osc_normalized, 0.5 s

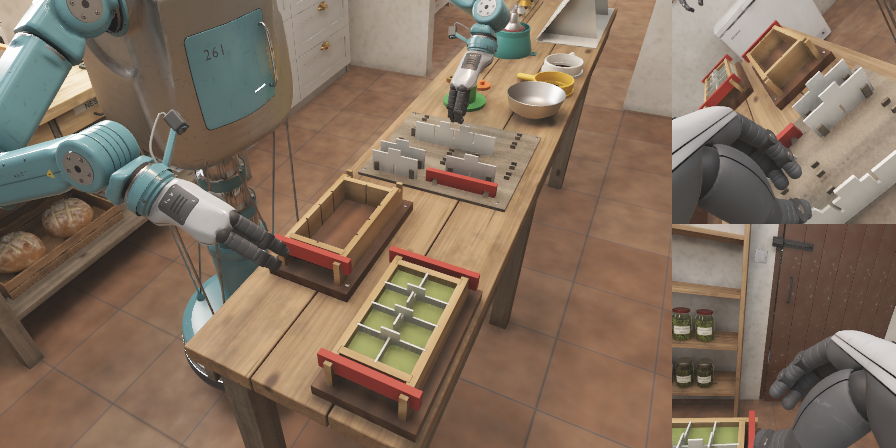R 558 -341 1059, 37 51 -78, 92 -29 24, 30, tips 15 24 124, 24 70 125, 6 69 125. L 460 354 904, 0 -1 -100, -15 99 -1, 19, tips 15 -30 124, 24 -63 125, 7 -64 125. Base. Camera 939 -640 1479, -51 58 -63, 78 62 -6

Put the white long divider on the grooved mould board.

[0.000, 0.000, 0.000, 0.000, 0.000, 0.000, 0.37, 0.000, 0.000, 0.000, 0.000, 0.000, 0.000, 0.000, 0.000, 0.000, 0.000, 0.042, -0.052, 0.013, 0.002, -0.001, 0.60, 0.000, 0.000, 0.000, 0.000, 0.000, 0.000, 0.000, 0.000, 0.000, 0.000, 0.000, 0.000]
